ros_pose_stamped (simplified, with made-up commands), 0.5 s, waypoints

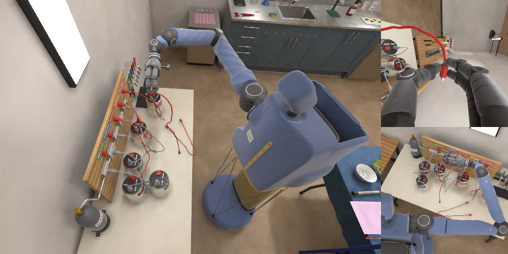R 590 -364 749, 26 91 -32, 17 29 94, 9, tips 0 -18 176, 15 12 177, -15 15 178. Base. Camera 657 349 1460, -21 -53 -82, -95 29 6
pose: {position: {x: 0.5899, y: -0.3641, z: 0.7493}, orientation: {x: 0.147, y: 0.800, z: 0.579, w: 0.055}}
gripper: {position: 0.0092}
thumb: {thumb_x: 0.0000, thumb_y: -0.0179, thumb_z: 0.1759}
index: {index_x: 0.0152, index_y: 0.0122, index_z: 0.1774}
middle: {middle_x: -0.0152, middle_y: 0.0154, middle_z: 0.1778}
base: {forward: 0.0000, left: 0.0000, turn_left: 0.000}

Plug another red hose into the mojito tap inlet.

pose: {position: {x: 0.6721, y: -0.2808, z: 0.6428}, orientation: {x: 0.162, y: 0.763, z: 0.625, w: -0.002}}
gripper: {position: 0.0000}
thumb: {thumb_x: 0.0000, thumb_y: 0.0070, thumb_z: 0.1640}
index: {index_x: 0.0152, index_y: -0.0052, index_z: 0.1690}
middle: {middle_x: -0.0152, middle_y: -0.0053, middle_z: 0.1690}
base: {forward: -0.0001, left: -0.0001, turn_left: -0.001}
